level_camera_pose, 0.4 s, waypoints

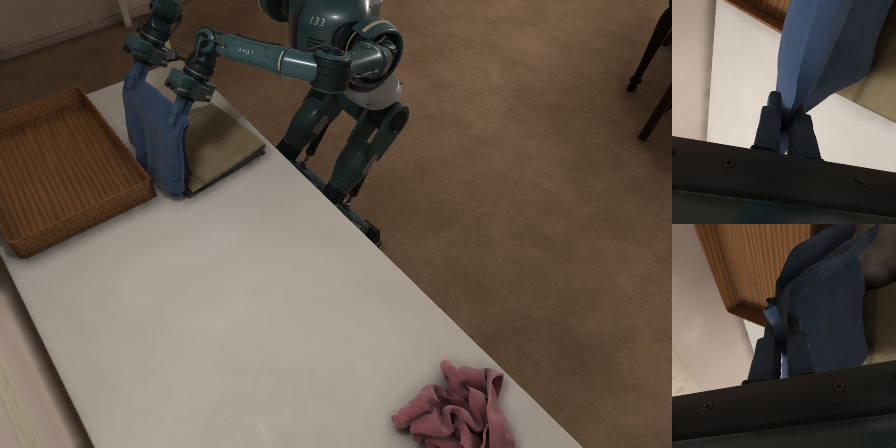R -506 875 1190, -46 76 -46, 53 66 54, 7. L -374 881 1054, -46 76 -46, 54 65 54, 8. Base. Camera 1886, 2 77 64, 100 -2 0
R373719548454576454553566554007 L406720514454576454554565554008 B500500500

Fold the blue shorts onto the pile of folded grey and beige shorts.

R377722552452574452552568552004 L410723518453574452552567553005
